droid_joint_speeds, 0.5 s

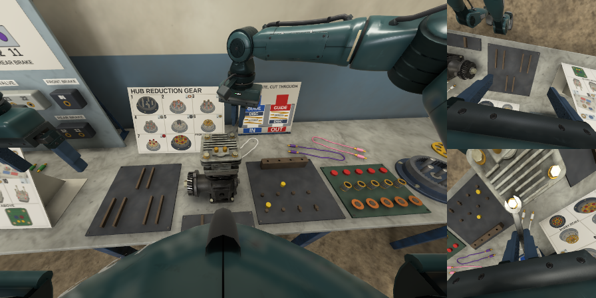R joints 111 15 -107 78 112 -84 78, 508 -47 1037, 0 0 -100, 32 95 0, 10. L joints 94 87 -68 128 107 -110 44, 301 356 1079, 0 0 -100, 0 100 0, 110. Torso joints 394. Base. Head 0 46. Camera 110 0 1323, 70 0 -72, 0 -100 0

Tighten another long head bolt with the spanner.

[0.04, 0.06, -0.04, 0.08, 0.02, 0.03, 0.35, 1.00, 0.00, 0.00, 0.00, 0.00, 0.00, 0.00, 0.00, 0.00, 0.000, 0.000, 0.000, 0.000, 0.00, 0.00]
